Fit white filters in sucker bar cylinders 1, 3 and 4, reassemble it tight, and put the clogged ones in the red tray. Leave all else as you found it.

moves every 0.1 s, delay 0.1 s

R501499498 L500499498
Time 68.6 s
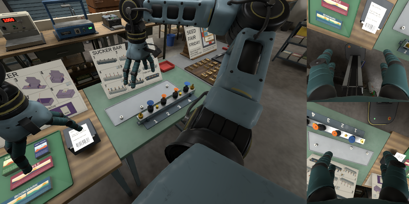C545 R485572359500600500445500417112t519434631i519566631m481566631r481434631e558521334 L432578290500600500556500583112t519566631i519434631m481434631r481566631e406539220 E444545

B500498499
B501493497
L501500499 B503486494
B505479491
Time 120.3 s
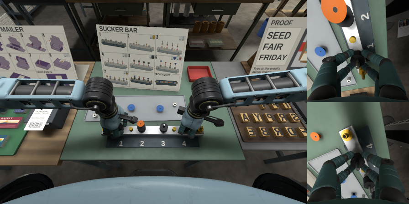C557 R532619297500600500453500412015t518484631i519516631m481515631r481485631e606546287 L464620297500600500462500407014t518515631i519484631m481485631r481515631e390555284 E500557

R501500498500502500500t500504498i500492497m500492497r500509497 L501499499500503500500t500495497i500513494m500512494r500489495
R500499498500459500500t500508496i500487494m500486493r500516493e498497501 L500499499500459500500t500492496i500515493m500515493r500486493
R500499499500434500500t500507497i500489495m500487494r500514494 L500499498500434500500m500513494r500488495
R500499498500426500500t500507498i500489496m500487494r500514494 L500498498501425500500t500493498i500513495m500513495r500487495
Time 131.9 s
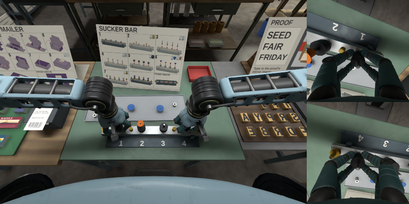C557 R532618297500600500402500480013t519486631i519515631m481516631r481484631e605547287 L464619297500600501405500470013t518514631i519485631m481484631r481516631e390552284 E500557

Rt500507497i500490496m500488495 Lt500496499i500507498m500507498r500492498
R500499499500496500500t500507498i500491497m500488496r500511496 L500499499500495500500t500496499i500507498m500508497r500491497
R500499499500475500500t500506498m500488495 L500499499500475500500t500496498i500507497m500509496r500490496
R500499499500451500500t500505498m500490496e499495500 L500499499500451500500i500507497e501500500
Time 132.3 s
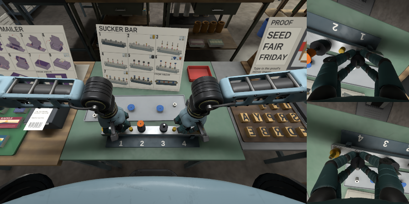C557 R532619297500600500404500472006t519489630i519511629m481514631r481486631e606547287 L464619297500600500407500462008t519512630i519488630m481486630r481514631e390553284 E500557

R500499499500433500500i500493497 L500499499500434500500
R500499498500426500500i500492497m500490496 L500499499500426500500t500495499i500508497m500511496r500489496
R500499498500424500500t499505498i500491496m500489495r500511495 L500499499500424500500t500494498i500510496m500512495r500487495
R500499498500424500500i500490496m500488495r500512495e500496500 L500499499500423500500t500493497i500511495m500514494r500486494
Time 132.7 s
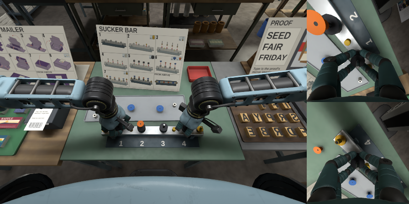C557 R531619297500600500444500417006t519490630i519511630m481513631r481486631e605547288 L464619297500600500453500412007t519511630i519488630m481487630r481513630e390554284 E500557

R500499499500424500500 L500499499501424500500e500503500
R500499499500423500500i500491496 L500499498501424500500i500512495r500485494
R500499498500423500500 L500498498501424500500t499493498r500486494
R500499498500423500500e498495501 L500499498501423500500
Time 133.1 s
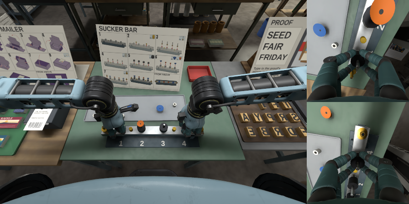C557 R532619297500600500529500404005t519490630i519511629m481513630r481487630e605545288 L464619297499600500538500408006t519510629i519488630m481488630r481512630e390555284 E500557

R499499498500423500500 L500499498500423500500
R499499498500424500500 L500499498501423500500
R499499498500424500500 L500499498501423500500e499504499
R499499498500423500500 L500499498501424500500
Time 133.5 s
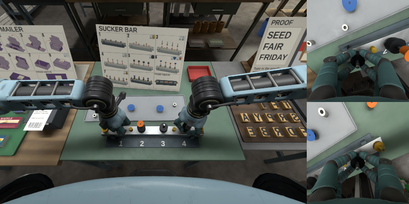C557 R532619297500600500593500462005t519490630i519511629m481513630r481487630e605544288 L464619297500600500596500472006t519510630i519488630m481488630r481512630e390557283 E500557

R500499497500423500500e500496500 L500499498500424500500
R500499497500423501500 L500499498500424500500
R500499497500423500500t499506498i500490496e500495500 L500499498500423500500t499494498m500513495r500488495
R500499497500423500500 L500499498501423500500
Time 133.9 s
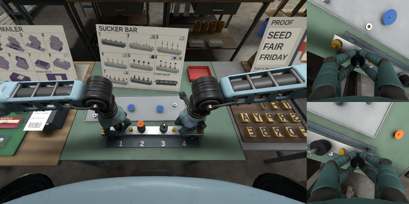C557 R532618297500600500587500549005t519490630i519511629m481513630r481487630e605543287 L465619297500600499582500557006t519510630i519488630m481488630r481512630e390558283 E500557

R500499497500423500500 L500499498501423500500e500503499
R500499497499424500500t499505498i500491497m500489496 L500499498500423500500i501511496m501511496
R500499498500424500500t499504498m500490496r500510496e497495501 L500499498500423500500t499495498i501509497m501510496r501489496
R501499498500424500500i500492497m500491497r500509497 L500499498500423500500r501490496
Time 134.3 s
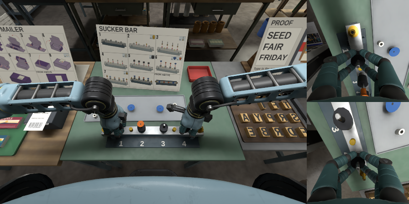C557 R531619297500600500506500600005t519490630i519511630m481514631r481487630e604541288 L464619297500600500495500600006t519511630i519489630m481488630r481512630e389561282 E500557

R501498498500423500500t499503499i501493497r501508497 L500498498500424500500t499496498i501508497m501509497r501491496
R501498498500423500500t499503499m501492497r501507497 L500498499500424500500i501507497m501508497r501491496e501503500
R501497498500423500500 L501497499500424500500i501506497m501507497
R500497498500428499500e499495501 L500497499500427500500i501507497m501508497
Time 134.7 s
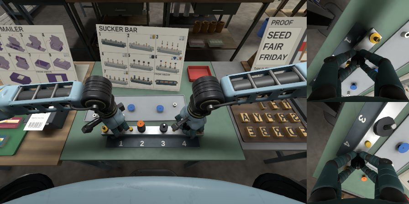C557 R532618297499600500426499567006t519490630i519511630m481514631r481487630e604540288 L464618297500600500420500559007t519511630i519488630m481488630r481513630e390562282 E500557

R500498499500448499500t499503499i501494498 L500498499500448500500t499495498i501509496m501510496r501489496
L500499499500472500500t499494498i501511495m501512495r501488495
Ri501493497 Li501512495m501513495r501487495
Lt499495499i501509497m501510496r501490496
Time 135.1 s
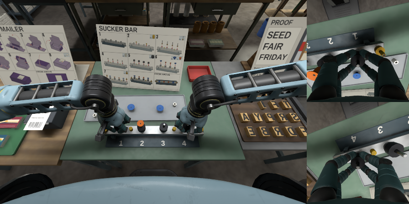C557 R532617297500600500404500528006t519489630i519511630m481514631r481487630e604539288 L464617297500600500402500518006t519511630i519488630m481488630r481513630e390563282 E500557

Rt500501499i501497498m501495498r501504498 Lt499497499i501507498m501507497r501492497
R500499499500500500500m501495498r501504499 Li501506498m501507497r501492497
Rm501495498 Lt499498499i501505498m501506498r501493498
Rt499504498i500494498m500491496r500508497 Li501505498m501505498r501494498
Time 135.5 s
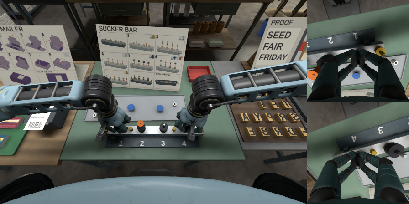C557 R532617297500600500404500528007t519489630i519511629m481514631r481486631e604539288 L464618297500600500402500517007t519511630i519488630m481488630r481513630e390563282 E500557

R500496499t499505498i500493498m500490496r500510496 L500496499t499498499i501504498m501505498r501495498
R500490498 L500489499i501504498m501505498r501494497
R500480498 L500479499i501504498m501505498r501494497
R500469499 L500467499i501505498m501506498r501493497
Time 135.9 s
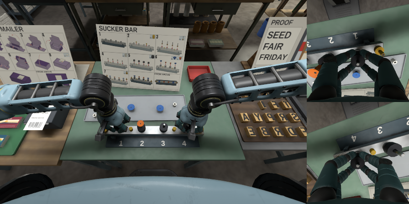C557 R532614297500600500404500528006t519489630i519511629m481513630r481486630e604538287 L464615297500600500402500518008t519512630i519488630m481487630r481513630e390562282 E500557

R501466499 L500465499t499496499i501507498m501508497r501491497
R501472499500501500500t500506498i500492497m500489496r500511496 L500472499t499494498i501510496m501511496r501489496
R504483500500511500500t500507498i500490496m500487495r500513495e505490493 L499483505500503500500t500493497i501512495m501512495r501487495
R510492503500526500500t500508497i500488495m500485494r500514494 L496492513500507500500i501512495m501513494r501487494
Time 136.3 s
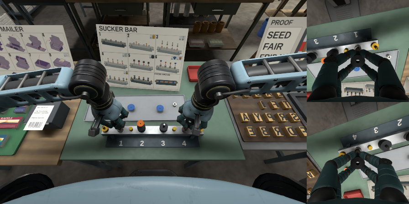C557 R532605297500600500404500528005t519490630i519511629m481513630r481487630e605535286 L464605297500600500402500518007t519511630i519488630m481488630r481513630e390559283 E500557

R519497506500543500500t499504499i500493497m500491496r500509497 L492498528500515500500t499497499i501506498m501507497r501493497
R529499509500557500500 L487503543500524500500i501506498m501506498r501493498
R539499512500566500500i500493497m500490496r500510496 L484513555500531500500i501507497m501508497r501492497
R546500515500570500500t499505498i500492497e527511464 L482527562501537500500t499496498i501509496m501509496r501490496
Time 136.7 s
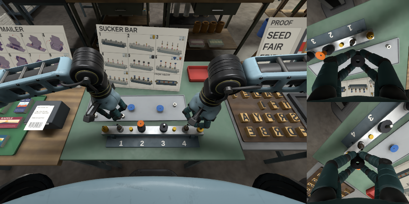C557 R539604300500600500430500571005t519489630i519510629m481513630r481486630e610535281 L462605308501600499407501536007t519511630i519488630m481488630r481513630e390558283 E500557

R550503516500571500500i500493497m500490496e525513462 L482540561501536500500t499495498i501509496m501510496r501489496
R550507517500572499500m500491496r500509496e522513464 L482547555502532501500i501508497m501509496r501490496
R548518515500572499500t499504498i500494497m500492497r500509497e517517469 L485548542502524501500i501509497m501510496r501489496
R544531514500572499500r500508497e512519477 L490545526502516501500t499494498i501509496m501511496r501489495
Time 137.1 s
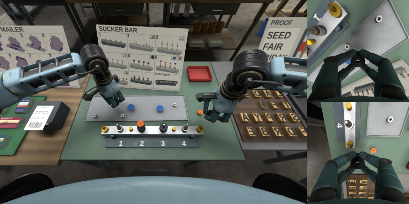C557 R555606306499600500506500600005t519490630i519510629m481513630r481487630e619539268 L456618328501600499428501569007t519511630i519488630m481488630r481513630e392561285 E500557

R537542511500566499500e508517484 L495538513i501510496m501511496r501489495
R528548508500555499500t499505498i500492497m500489496r500511496e503513494 L498531504t499495498i501509496m501510496r501489495e504508501
R518547504501539499500t500507498i500489496m500487495r500513495e501512500 L499523501i501509496m501510496r501490496
R509542501501522499500t500507497i500489495m500486494r500514494e498512507 L499516499i501508496m501509496r501490496
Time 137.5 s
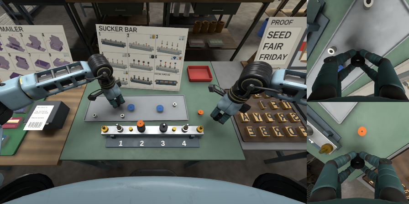C557 R567622310499600499575501566005t519490630i519510629m481513630r481487630e622546261 L454631333500600500435500576006t519511630i519488630m481488630r481512630e394566286 E500557

R503536500e497511509 L499510499t499497499i501506498m501507497r501493497
R501529499t499506497i500491496m500488495r500512495 Lt499498499i501504498m501505498r501495498
R500522499t499504498i500492497m500490496r500510496 Li501505498m501506498r501494498
R500515499 Li501506498m501506498r501493498
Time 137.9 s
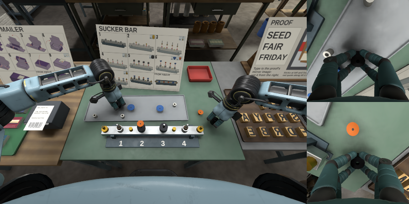C557 R568632310500600499580500560004t520490629i519510629m481513630r481487630e622548263 L454634333500600500435500576008t519511630i519488630m481488630r481513630e394566286 E500557

R499508499 Lt499496499i501507498m501508497r501492497
R499504499t499503499i500495498m500493497r500507497 Li501507497m501508496r501491496
Ri500494497m500492497r500508497 Li501507497m501508496r501491496
Li501507497m501508497r501492497
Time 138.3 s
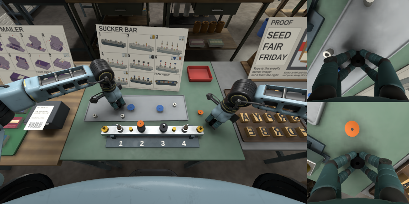C557 R568635310500600500580500560005t519490630i519510629m481513630r481486630e621549264 L454634333500600500435500576007t519511630i519488630m481488630r481513630e394566286 E500557

Rt499504499 Li501506498m501507498r501493498
Rm500491497 Li501506498m501506498r501493498
Rt499503499i500495498m500493498r500507498 Lt499498499i501504498m501505498r501494498
R500499499t500501499i500498499m500498499r500502499 L500499499t500499499i500502499m500502499r500498499
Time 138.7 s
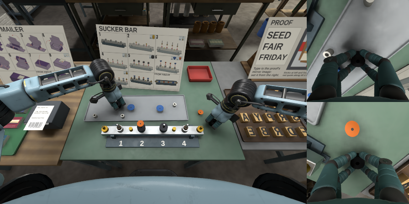C557 R568635310500600500580500560005t519490630i519510629m481513630r481486630e621550264 L454634333500600500435500576007t519511630i519488630m481488630r481513631e394566286 E500557

R500498499t500499500i500501500m500501500r500499500 Lt500501500i500499500m500499500r500501500
Rt500497500i500503500m500503500r500497500 L500498499t500503500i500497500m500497500r500503500
R500498499t500495500i500505500m500505500r500495500 L500497499t500505500i500495500m500495500r500505500
R500493499t499488501i500511501m500510500r500491500 L500492499t500511500i500490500m500489500r500510500
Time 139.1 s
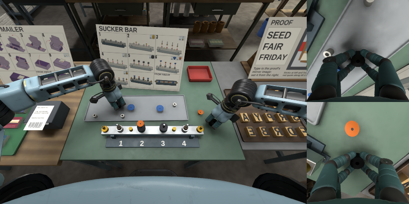C557 R568635310500600500580500560010t519487630i519513629m481516631r481483631e621549264 L454634333500600500435500576013t519514630i519485630m481485630r481516631e394566286 E500557

R499485499t499489501m500507500 L499486499
R498471499500503500500t499494501i500506501m500504500r500497500 L499478499t500506501i500495501m500495501r500504500
R496457498500508500500i500502501 L498474498500499500500t500501501m500500501
R489446496500523500500m500499500 L491478495500493500500
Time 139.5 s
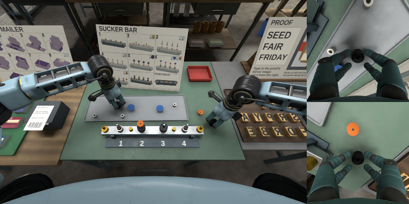C557 R568629310500600500581500559028t518477631i519521630m481523631r481477631e622549262 L454629333500600500435500576030t519523631i519478631m481477631r481523631e394565286 E500557

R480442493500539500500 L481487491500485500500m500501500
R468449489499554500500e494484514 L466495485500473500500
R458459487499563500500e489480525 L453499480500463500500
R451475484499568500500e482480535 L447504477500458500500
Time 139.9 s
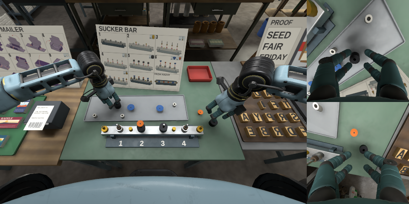C557 R561611308500600501598500517028t518478631i519522631m481522631r481478631e622545262 L446624330500600501421499562029t519522631i519478631m481478631r481523631e389563282 E500557

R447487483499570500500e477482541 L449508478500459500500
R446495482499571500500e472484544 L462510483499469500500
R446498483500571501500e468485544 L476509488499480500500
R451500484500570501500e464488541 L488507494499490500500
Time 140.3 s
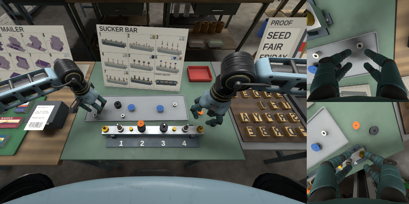C557 R544606303501600500580500440028t518478631i519522631m481522631r481478631e616539274 L432627324500600501403500523029t519522631i519478631m481478631r481523631e380560269 E500557

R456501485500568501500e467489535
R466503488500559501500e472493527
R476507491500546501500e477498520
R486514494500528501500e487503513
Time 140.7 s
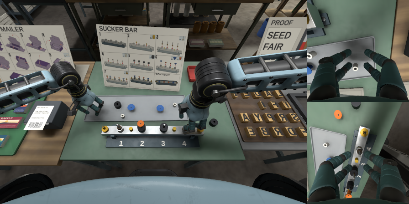C557 R530606298501600500518500402028t518478631i519522631m481522631r481478631e604535287 L429628322500600500401500517029t519522631i519478631m481478631r481523631e379560266 E500557

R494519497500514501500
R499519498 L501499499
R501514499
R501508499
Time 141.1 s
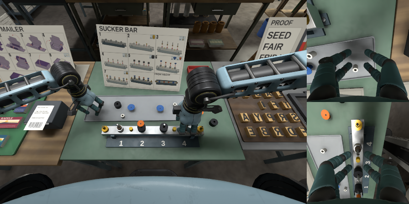C557 R527613298500600500500500400028t518478631i519522631m481522631r481478631e600537291 L429628322500600500401500517029t519522631i519478631m481478631r481523631e379560266 E500557

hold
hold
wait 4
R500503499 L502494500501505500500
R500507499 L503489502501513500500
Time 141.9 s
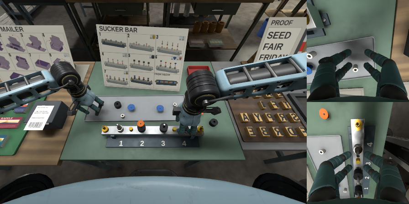C557 R527614298500600500500500400028t518478631i519522631m481522631r481478631e601537291 L429628322500600500401500517029t519522631i519478631m481478631r481523631e379560266 E500557

R500512499 L506488506500529500500
R501514499t500506500i500495500m500495500r500505500 L509490511500545500500
R501513498t500502500i500499500m500498500r500501500 L513494517499558500500
R501509499t500505498i500493498m500493498r500507498 L516497522500564500500
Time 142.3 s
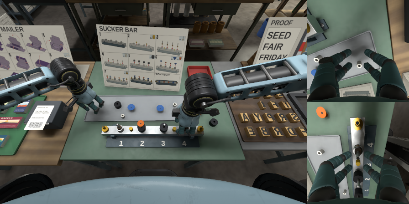C557 R527617298500600500500500400026t518479631i519521631m481521631r481478631e600539292 L431625325500600500410500544029t519522631i519478631m481478631r481523631e380560268 E500557

Rt500505500i500496500m500496500r500504500 L517503522500566500500e516502525
Rt500504501 L515508519501565500500
Rt500503501i500498501m500498501r500502501 L511510514501554500500
R500500498i500502501m500497501r500503501 L508509509501540500500
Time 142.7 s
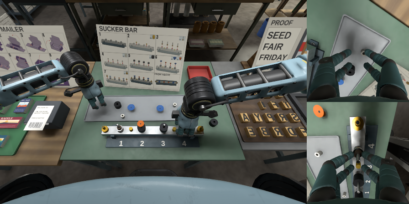C557 R527619298500600500500500400016t518484631i519516630m481516630r481484630e600540292 L436626332500600499464501593029t519522631i519478631m481478631r481523631e384561276 E500557

Rt500500499m500497500r500504500 L504506504501523500500
R500499498t500504499i500495499m500496499r500503499
R501494499t500508497i500488496m500491496r500508496
R501485499t500512496i500483493m500486494r500513494
